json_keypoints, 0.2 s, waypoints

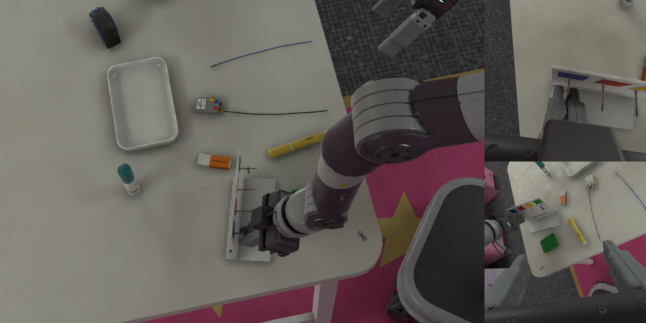R 397 44 289, 43 53 -73, 42 -84 -35, 94. L 476 398 82, 52 21 -83, 38 -93 0, 7. Camera 218 765 1400, 23 -34 -91, -89 -46 -6
{"right": {"points": [345.5, -19.3, 377.2, 373.0, 91.5, 309.1, 421.3, -3.8, 269.3]}, "left": {"points": [414.0, 372.4, 181.7, 481.5, 385.4, 82.4, 471.4, 410.3, 82.4]}}

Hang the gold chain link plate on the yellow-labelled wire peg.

{"right": {"points": [345.5, -19.6, 377.1, 373.1, 91.2, 309.2, 421.5, -4.0, 269.2]}, "left": {"points": [410.1, 370.3, 182.3, 477.3, 384.2, 83.1, 467.9, 407.3, 83.1]}}
